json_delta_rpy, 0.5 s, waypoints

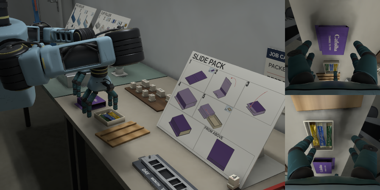R 350 -5 835, -1 5 -100, -98 -20 0, 92, tips 19 -54 131, 19 54 131, -19 54 131, -19 -55 131. L 362 164 847, 2 -10 -99, 99 17 0, 102, tips 19 59 131, 19 -59 131, -19 -59 131, -19 59 131. Base. Camera 25 -1088 1337, 39 84 -37, 91 -42 0

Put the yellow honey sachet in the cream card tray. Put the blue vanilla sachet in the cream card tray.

{"right": {"position": {"x": 40.4, "y": -24.2, "z": 2.5}, "rotation": {"roll": 5.9, "pitch": 1.3, "yaw": 0.0}, "thumb": {"thumb_x": 0.0, "thumb_y": -0.2, "thumb_z": 0.0}, "index": {"index_x": 0.0, "index_y": -0.2, "index_z": -0.1}, "middle": {"middle_x": 0.0, "middle_y": -0.3, "middle_z": -0.2}, "ring": {"ring_x": 0.0, "ring_y": -0.4, "ring_z": -0.1}}, "left": {"position": {"x": 0.4, "y": -1.2, "z": 0.1}, "rotation": {"roll": 0.1, "pitch": 0.0, "yaw": 0.0}, "grip": 0.91, "thumb": {"thumb_x": 0.0, "thumb_y": 0.3, "thumb_z": -0.1}, "index": {"index_x": 0.0, "index_y": 0.3, "index_z": 0.1}, "middle": {"middle_x": 0.0, "middle_y": -0.8, "middle_z": -0.1}, "ring": {"ring_x": 0.0, "ring_y": 0.9, "ring_z": -0.1}}, "base": {"forward": 0.0, "left": -0.1, "turn_left": 0.0}}
